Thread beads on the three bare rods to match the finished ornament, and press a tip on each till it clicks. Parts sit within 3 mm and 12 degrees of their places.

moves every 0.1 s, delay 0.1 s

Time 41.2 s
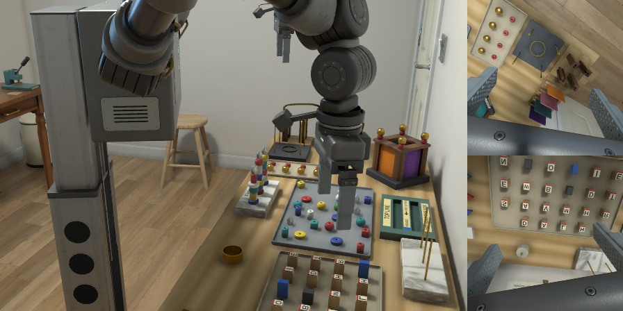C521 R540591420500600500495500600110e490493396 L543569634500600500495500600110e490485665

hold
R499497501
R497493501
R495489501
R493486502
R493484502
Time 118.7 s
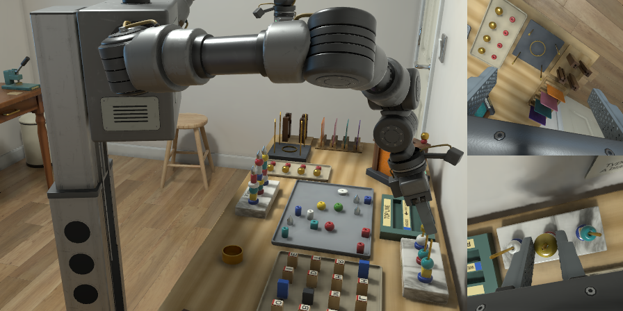C521 R600625460539591488471500404027e540531427 L543569634500600500495500600110e490485665

R500520500
R499513500
R499506500
hold
hold
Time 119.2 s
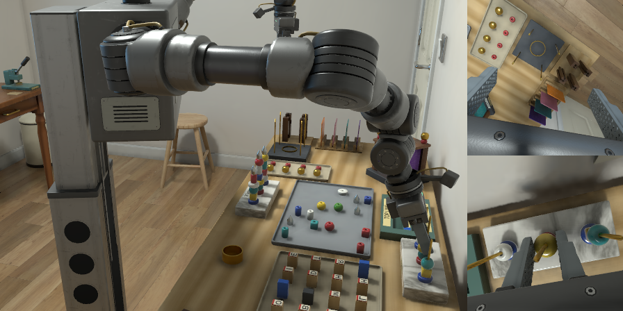C521 R600635460539591488471500404027e541537427 L543569634500600500495500600110e490485665

R500500500500500500510
R500500500500500500509
hold
hold
R500491500
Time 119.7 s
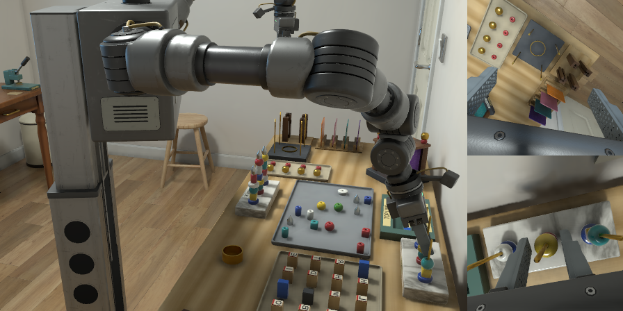C521 R600635460539591488471500404036e541537428 L543569634500600500495500600110e490485665

R500475500e497482497
R499460502e496471498
R496453506
R490460516
R482475531500502500500
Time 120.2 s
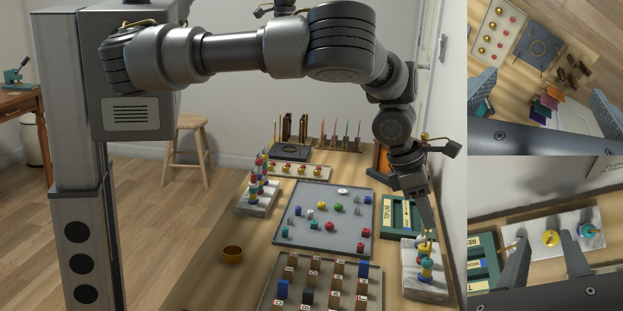C521 R599618461539591488471500404036e539527427 L543569634500600500495500600110e490485665

R477494541500503500491
R476507544500504501500
R477519541500504501500e515507537
R478529537500504500500
R481536531500504500500
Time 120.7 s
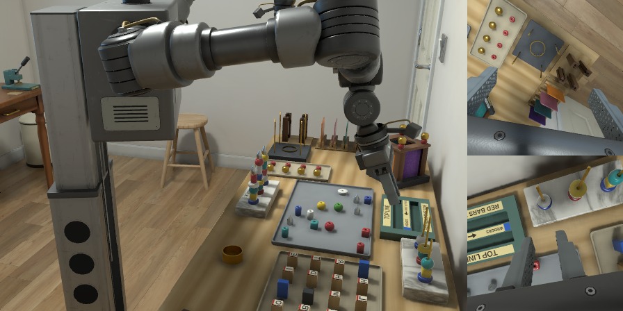C521 R587619483538591486465500406027e545525440 L543569634500600500495500600110e490485665

R483540528500503500500
R487536523500502500500
R490528517500502500500
R494516509
R497507503
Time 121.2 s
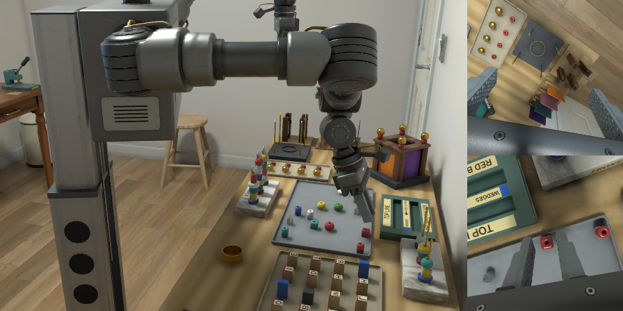C521 R580637495537591484460500408027e550538456 L543569634500600500495500600110e490485665

hold
hold
R500499500
hold
hold
R500499500
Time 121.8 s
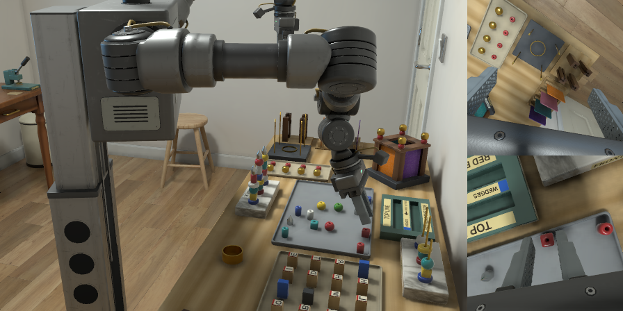C521 R579638495538591484460500408027e550540457 L543569634500600500495500600110e490485665

hold
hold
hold
R500509500500501500500
R499517500
R499519500
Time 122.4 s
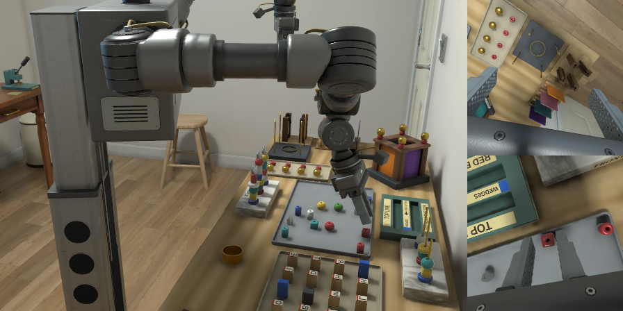C521 R579639495537591483460500409027e550540458 L543569634500600500495500600110e490485665

R500516500
R500511500
R500506500
Re500500502
hold
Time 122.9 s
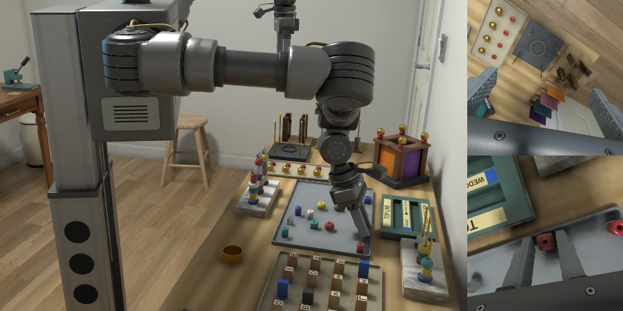C521 R579646496537591483459500409027e550546459 L543569634500600500495500600110e490485665

hold
R500500500500500500486
hold
hold
hold
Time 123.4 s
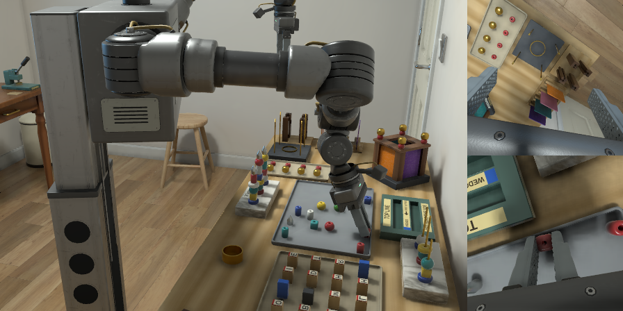C521 R579647496537591483459500409018e550546459 L543569634500600500495500600110e490485664

R500497499
R501485498500500500494
R505472496
R514465489500498500500
R522464482500497500500
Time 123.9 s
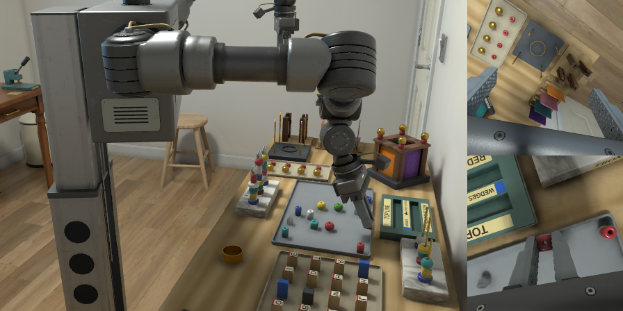C521 R581639494538591484460500408017e550541457 L543569634500600500495500600110e490485664

R526466478500497501500e494472477
R528467477500497500500
R529467477500496500500
R528469477500496500500
R530471476500497500500
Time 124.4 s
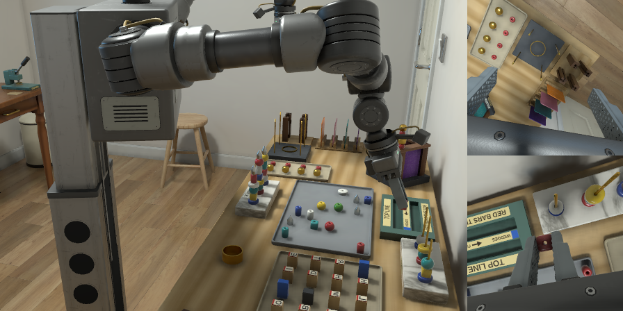C521 R595620482538591486466500406017e547528446 L543569634500600500495500600110e490485665

R530476475500497499500
R525486480500497499500
R518494486
R509498493
R503499498500500500500
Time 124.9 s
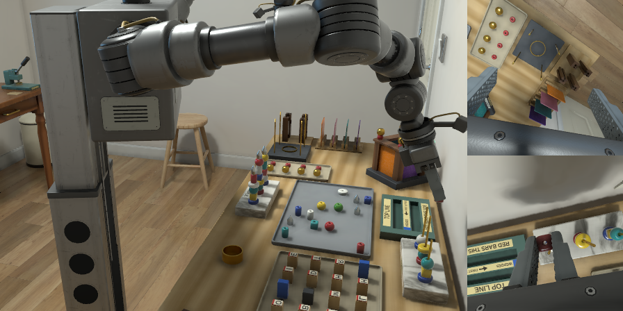C521 R608612472539591488470500405017e544523439 L543569634500600500495500600110e490485665

hold
hold
hold
hold
R499501500
hold
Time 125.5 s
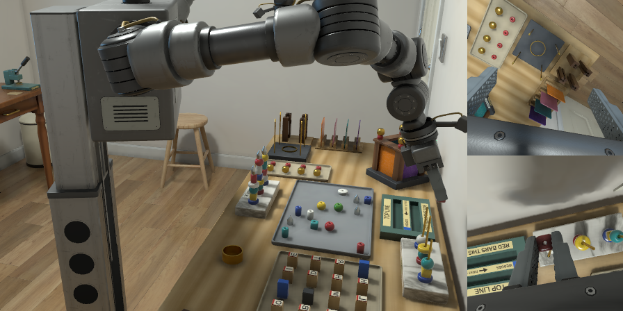C521 R608612472539591488470500405017e544524439 L543569634500600500495500600110e490485665

hold
hold
R494500502
R488501505
R488505506
R491510505
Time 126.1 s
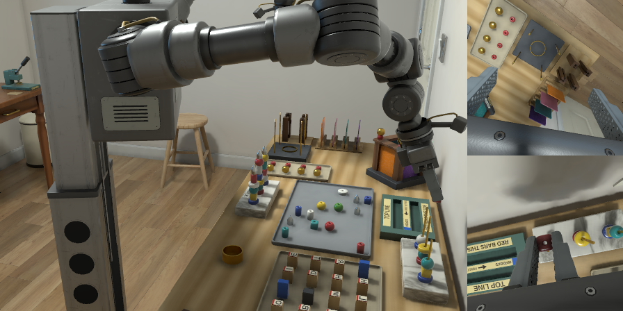C521 R606612473539591488470500405017e544523438 L543569634500600500495500600110e490485665

R495512503
R498510501
R500511499e501503502
R500513499
R500518500
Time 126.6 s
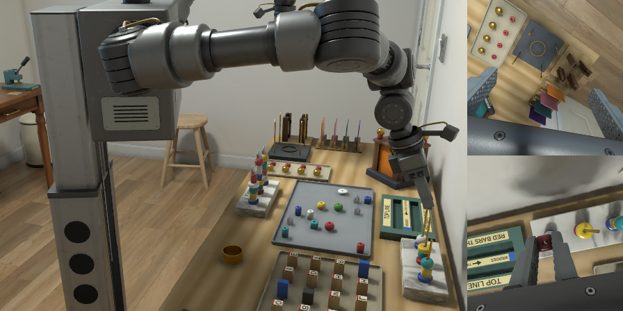C521 R603618474539591488470500405017e544526439 L543569634500600500495500600110e490485665

R500525501
R500528500
R500527500
R499520500
R499513500
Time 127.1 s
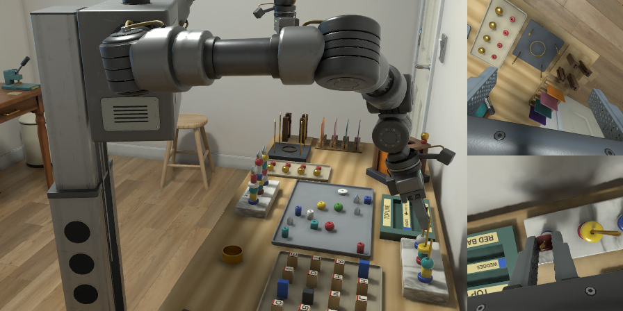C521 R603631474539591488470500405017e546535441 L543569634500600500495500600110e490485665

R500506500
hold
hold
R500500500500500500510
R500500500500500500509
hold
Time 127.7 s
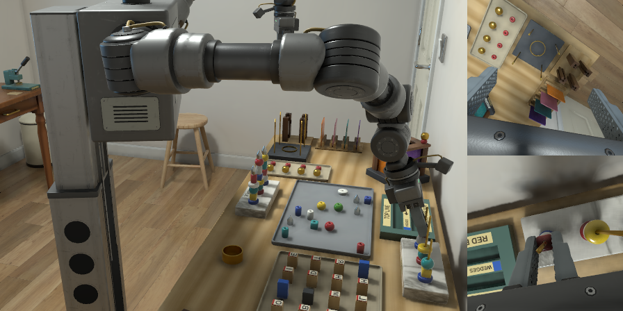C521 R603634474539591488470500405017e546537441 L543569634500600500495500600110e490485665

hold
R499497499
R499484499
R500469500
R500458503
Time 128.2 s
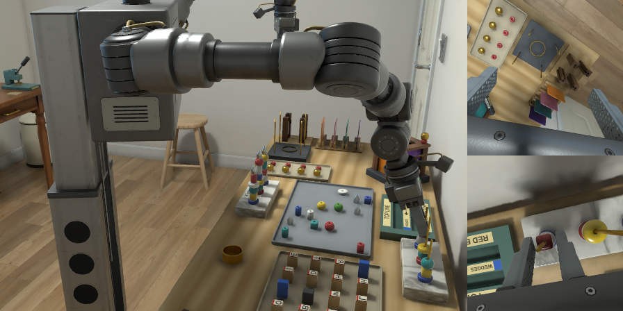C521 R603632474539591488470500405026e546535440 L543569634500600500495500600110e490485665

R498456508e497469504
R496470522
R493491537
R492507545500501501500
R492514547
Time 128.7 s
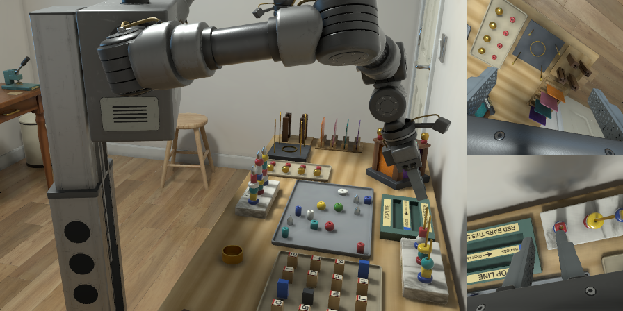C521 R601615483539591488470500405026e546524445 L542569634500600500495500600110e490485665

R491519547500502500500
R491519545
R491520545500501500500
R491520545e502516546
R492520544500501500500e499515546
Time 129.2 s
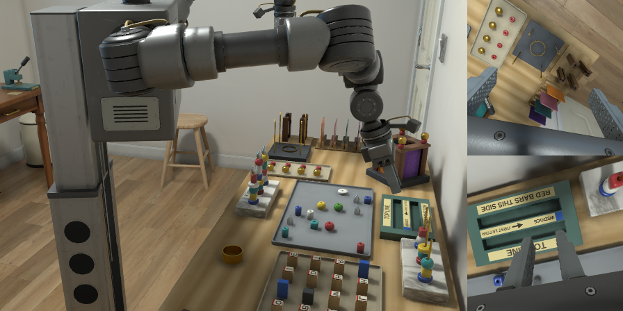C521 R597625508538591487468500405026e550532468 L543569634500600500495500600110e490485665

R491520545
R491519544500501500500
R492518542
R494515533
R496510522
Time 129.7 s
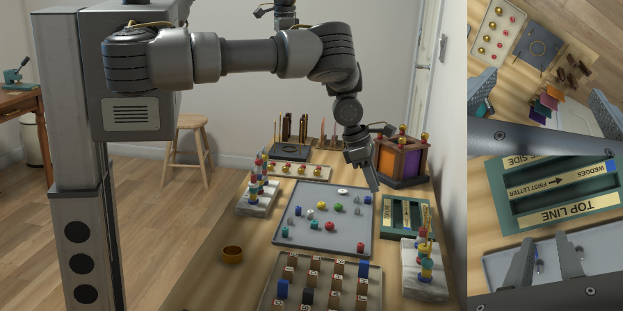C521 R593635532538592486466499406026e548542492 L543569634500600500495500600110e490485664

R498505511
hold
hold
hold
R500508500
